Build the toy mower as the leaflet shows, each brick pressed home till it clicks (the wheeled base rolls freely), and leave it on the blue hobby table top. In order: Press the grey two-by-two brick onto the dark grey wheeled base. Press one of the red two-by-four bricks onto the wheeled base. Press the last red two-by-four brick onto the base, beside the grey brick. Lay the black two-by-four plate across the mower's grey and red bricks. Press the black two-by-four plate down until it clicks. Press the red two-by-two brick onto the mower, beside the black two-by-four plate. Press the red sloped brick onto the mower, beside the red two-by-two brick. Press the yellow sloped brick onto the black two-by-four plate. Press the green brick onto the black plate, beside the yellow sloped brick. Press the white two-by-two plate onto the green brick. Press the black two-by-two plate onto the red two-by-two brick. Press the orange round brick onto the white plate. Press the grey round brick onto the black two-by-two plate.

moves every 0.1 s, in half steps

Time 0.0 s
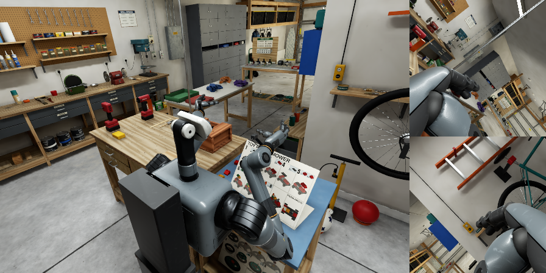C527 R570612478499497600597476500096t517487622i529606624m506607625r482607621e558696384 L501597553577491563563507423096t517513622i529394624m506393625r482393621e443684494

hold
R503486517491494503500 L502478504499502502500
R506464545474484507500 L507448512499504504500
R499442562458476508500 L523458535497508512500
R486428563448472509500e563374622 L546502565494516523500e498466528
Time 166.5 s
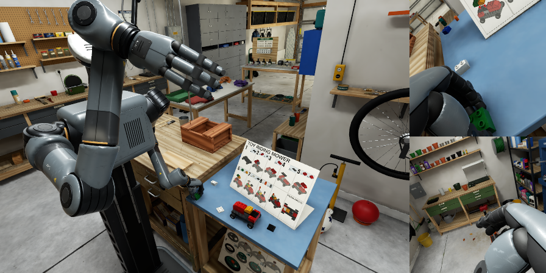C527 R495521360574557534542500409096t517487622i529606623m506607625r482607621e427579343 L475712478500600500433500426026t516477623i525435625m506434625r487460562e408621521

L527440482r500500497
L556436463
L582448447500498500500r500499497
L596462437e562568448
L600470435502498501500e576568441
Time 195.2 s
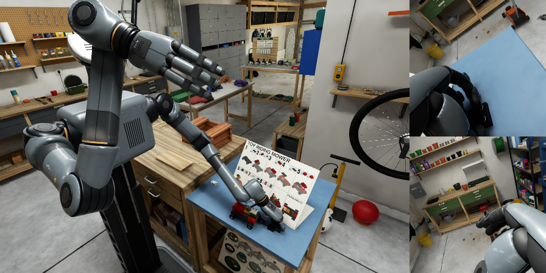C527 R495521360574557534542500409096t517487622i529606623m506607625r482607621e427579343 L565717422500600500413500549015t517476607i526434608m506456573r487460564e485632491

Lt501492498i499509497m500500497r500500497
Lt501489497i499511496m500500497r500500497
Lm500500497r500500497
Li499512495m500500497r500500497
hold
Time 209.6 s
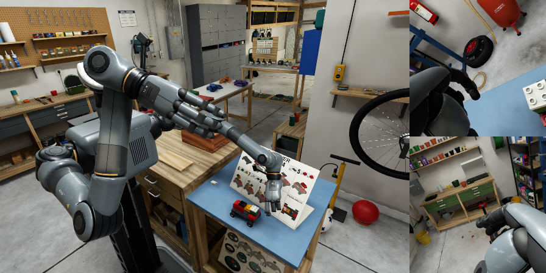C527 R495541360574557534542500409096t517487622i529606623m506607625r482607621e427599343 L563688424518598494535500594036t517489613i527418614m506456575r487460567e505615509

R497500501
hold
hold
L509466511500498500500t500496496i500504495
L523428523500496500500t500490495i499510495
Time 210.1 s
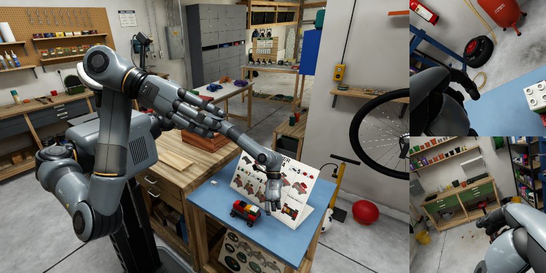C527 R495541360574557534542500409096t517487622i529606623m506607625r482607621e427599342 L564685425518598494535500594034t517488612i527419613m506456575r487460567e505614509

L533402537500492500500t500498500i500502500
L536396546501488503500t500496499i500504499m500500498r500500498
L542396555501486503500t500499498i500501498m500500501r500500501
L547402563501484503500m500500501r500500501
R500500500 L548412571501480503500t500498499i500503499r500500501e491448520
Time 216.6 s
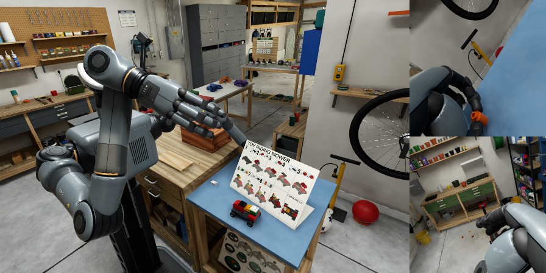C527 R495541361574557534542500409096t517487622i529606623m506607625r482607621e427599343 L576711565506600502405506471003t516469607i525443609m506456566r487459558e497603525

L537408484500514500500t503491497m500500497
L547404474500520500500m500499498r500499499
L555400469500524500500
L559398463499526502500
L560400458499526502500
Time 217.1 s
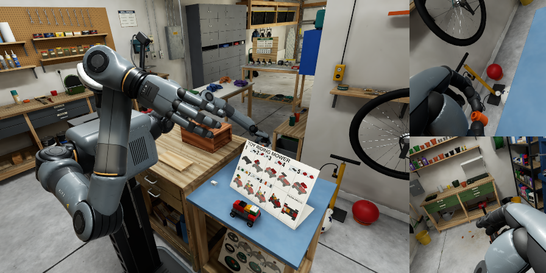C527 R495541361574557534542500409096t517487622i529606623m506607625r482607621e427599343 L589685558505600501401506490003t516469607i525443609m506455564r487458557e494589529

L561400449500526500500e508470488
L558404443500526500500
L557404440498528499500
L552410434497528501500
L546414428497528501500
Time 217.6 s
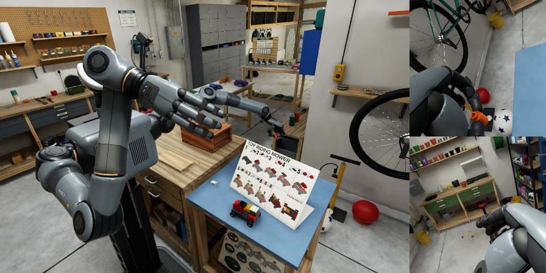C527 R495541360574557534542500409096t517487622i529606623m506607625r482607621e427599343 L604659541506600499401506515003t516469607i525443609m506455564r487458557e496584525

L539420418500528500500
L531426408500528500500
L523434398500528500500
L513444391500528500500
L502454386498528499500
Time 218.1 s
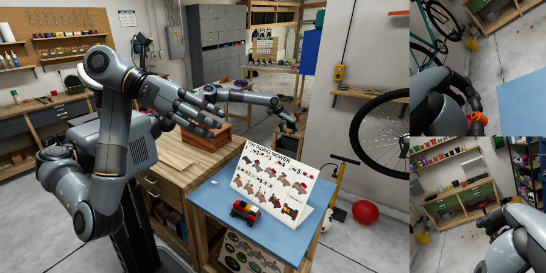C527 R495541360574557534542500409096t517487622i529606623m506607625r482607621e427599343 L610642515505600498409505541003t516469607i525443609m506455564r487458557e498581522

L493464385498528499500
L483476382500528500500
L475486379499528502500
L466500383499528502500
L459510385498528499500
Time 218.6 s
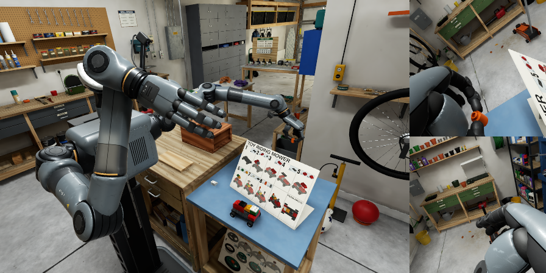C527 R495541360574557534542500409096t517487622i529606623m506607625r482607621e427599343 L603638483505600497422505563003t516469607i525443609m506455564r487458557e498578522

L450520392498526499500
L442530396499526502500
L437542404499526502500
L431552413499526502500
L427562422499524502500
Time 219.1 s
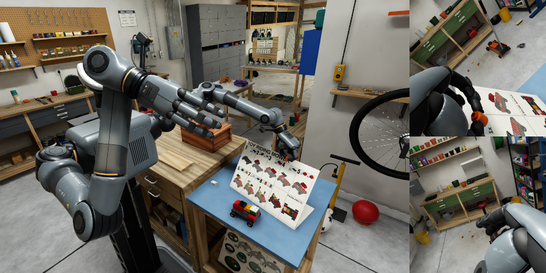C527 R495541360574557534542500409096t517487622i529606623m506607625r482607621e427599343 L587648457504600496440505580003t516469607i525443609m506455564r487458557e498577522

L426566428498522499500
L423572436498522499500
L421576442499522502500e506516499
L421580449499520502500
L423582453500518500500
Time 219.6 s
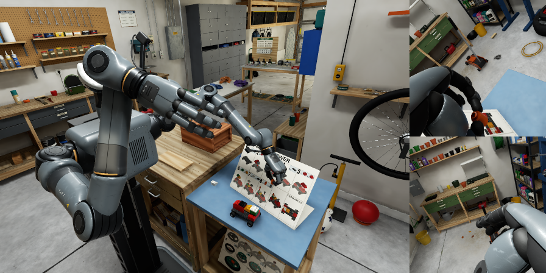C527 R495541360574557534542500409096t517487622i529606623m506607625r482607621e427599343 L566668441503600495456506590003t516469607i525443609m506455564r487458557e498581522

L421588459500518500500
L424590463500516500500
L437586472498512499500
L453576480498508499500
L473548489500506500500
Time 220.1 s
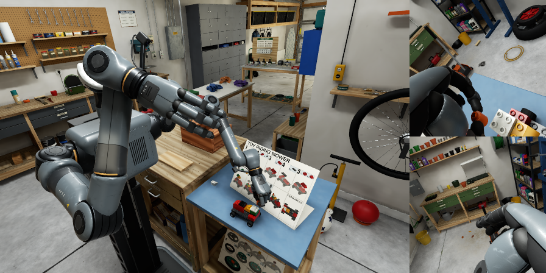C527 R495541360574557534542500409096t517487622i529606623m506607625r482607621e427599343 L550690433502600495467506594003t516469607i525443609m506455564r487458557e500595522

L489520498
hold
hold
hold
hold
L500504500497500498500
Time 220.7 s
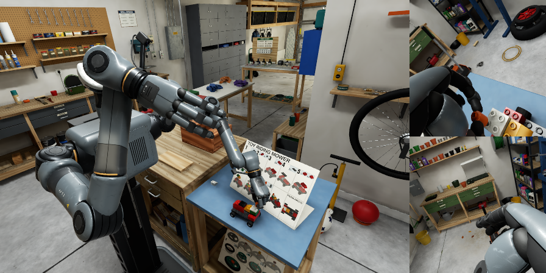C527 R495541360574557534542500409096t517487622i529606623m506607625r482607621e427599343 L549691433503600495468506594003t516469607i525443609m506455564r487458557e500597522

L500508500493500496500
L500508500
hold
L500502500
hold
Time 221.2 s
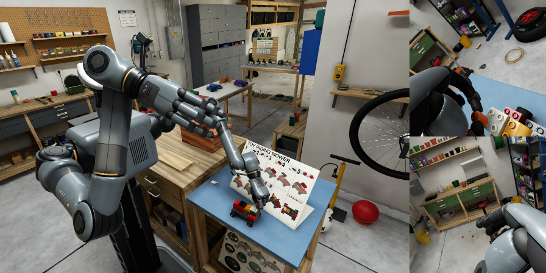C527 R495541360574557534542500409096t517487622i529606623m506607625r482607621e427599343 L549693433504600492468509594003t516469607i525443609m506455564r487458557e499598523

hold
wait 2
L498500499
L498506499
L497512501
hold
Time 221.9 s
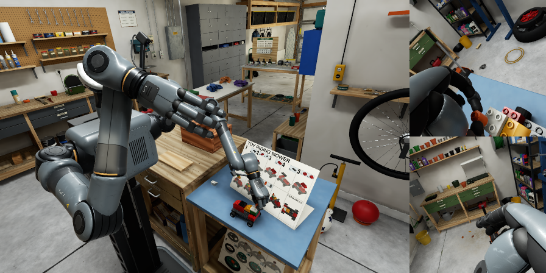C527 R495541360574557534542500409096t517487622i529606623m506607625r482607621e427599343 L549693433505600492468509594003t516469607i525443609m506455564r487458557e499599523

L499508502
hold
hold
hold
hold
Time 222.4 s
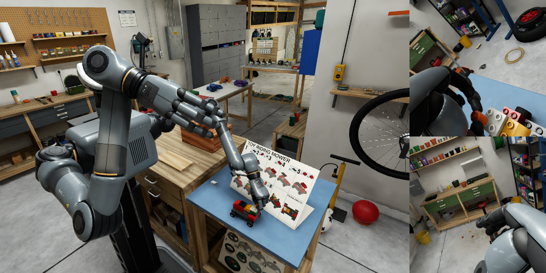C527 R495541360574557534542500409096t517487622i529606623m506607625r482607621e427599343 L549693433505600492468509594003t516469607i525443609m506455564r487458557e499599523

hold
L499500502
L499496502
L502494501
L502494501
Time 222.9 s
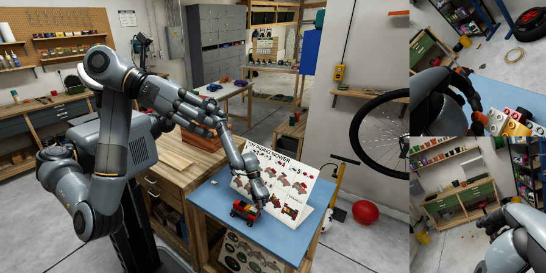C527 R495541360574557534542500409096t517487622i529606623m506607625r482607621e427599343 L549693433504600492468509594003t516469607i525443609m506455564r487458557e499598523

hold
L498498499
hold
hold
L499500502t504492497i499509495r500499500
L497500501501500498500
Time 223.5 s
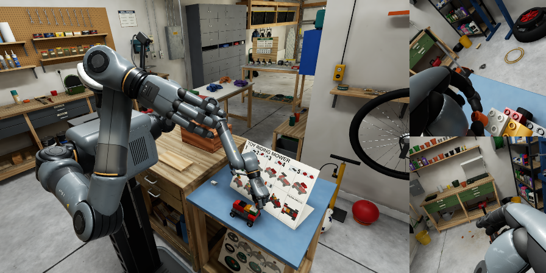C527 R495541360574557534542500409096t517487622i529606623m506607625r482607621e427599343 L549692433504600492468509594003t517469607i525443609m506455564r486458557e499598523

L497506501
L497514501
hold
hold
hold
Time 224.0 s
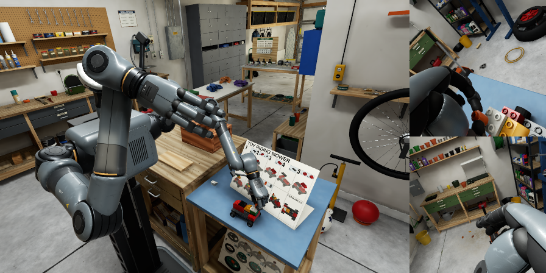C527 R495541360574557534542500409096t517487622i529606623m506607625r482607621e427599343 L549693433505600492468509594004t518469607i525443609m506455564r486457557e499600523

hold
L501500503
L501496503
L502494501
L501494498
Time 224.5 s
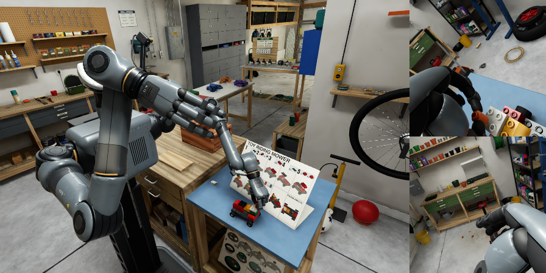C527 R495541360574557534542500409096t517487622i529606623m506607625r482607621e427599343 L549693433505600493468509594004t518469607i525443609m506455564r486457557e499599523

L501496498
hold
hold
hold
L499500502
L499500502503500499500
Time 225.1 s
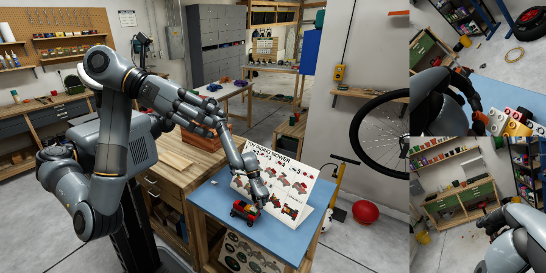C527 R495541360574557534542500409096t517487622i529606623m506607625r482607621e427599343 L549692434505600493468508594004t518469607i525443609m506455564r486457557e499598523

L499498502
L497500501500500500500t501491497
L500506500
L500512500
L500510500
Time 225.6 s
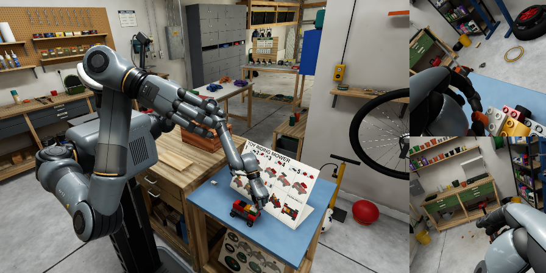C527 R495541360574557534542500409096t517487622i529606623m506607625r482607621e427599343 L549694433505600493468508594003t517469607i525443609m506455564r486457557e499599523

hold
hold
L499510502
L500514500
L500512500
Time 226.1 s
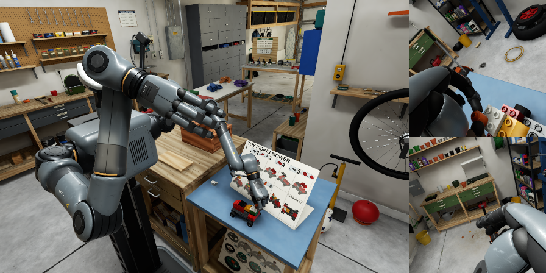C527 R495541360574557534542500409096t517487622i529606623m506607625r482607621e427599343 L549694433505600493468508594004t517469607i525443609m506455564r486457557e499600523

L499510502
hold
hold
L499504502t502493498
L499500502t502494498i500507496
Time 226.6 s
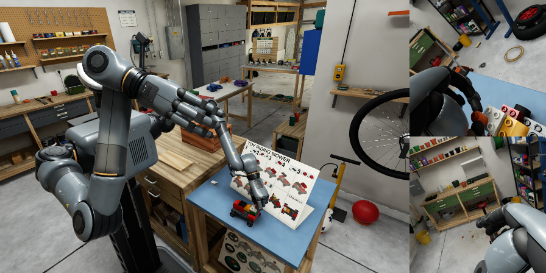C527 R495541360574557534542500409096t517487622i529606623m506607625r482607621e427599343 L549694434505600493468508594004t517469607i525443609m506455564r486457557e499600523

Lt502495499i500506497
hold
Lt501496499i499505497
hold
hold
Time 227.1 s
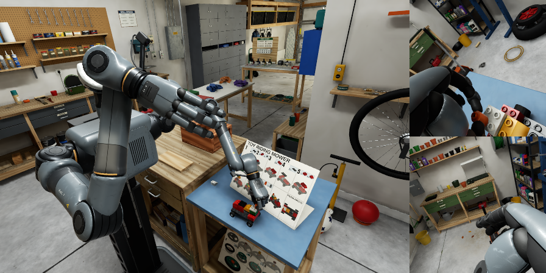C527 R495541360574557534542500409096t517487622i529606623m506607625r482607621e427599343 L549694434505600493468508594004t517470607i525443609m506455564r486457557e499600523

Lt501496499i500504498
Lt501498500i500502499
Lt501500500i500501500
Lt500501500i500499500
Lt500502500i500498500
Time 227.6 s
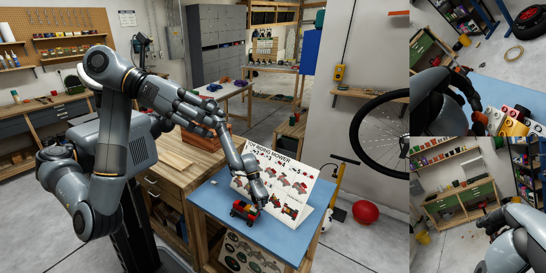C527 R495541360574557534542500409096t517487622i529606623m506607625r482607621e427599343 L549694434505600493468508594006t517471608i525442609m506455564r486457557e499600523

Lt500502500i500498500
Lt500503500i500497500
Lt500506501i501491500m500501504r500501504
Lt500504500m500501507r500501505
Lt500501500m500501507r500501505
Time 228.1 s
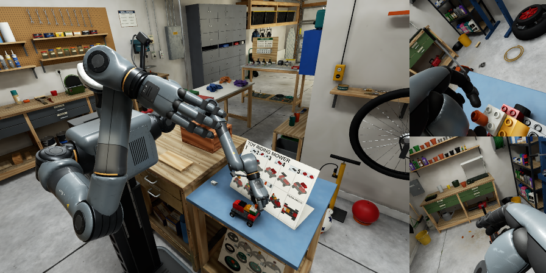C527 R495541360574557534542500409096t517487622i529606623m506607625r482607621e427599343 L549694434505600493468508594016t517476608i526433609m506456569r487458561e499600523

Lm500500506r500501505
L501486498500496500500m500500504r500501504
L501464496499492502500m500500503r500501504
L500454493498480503500
L500464493497462505500
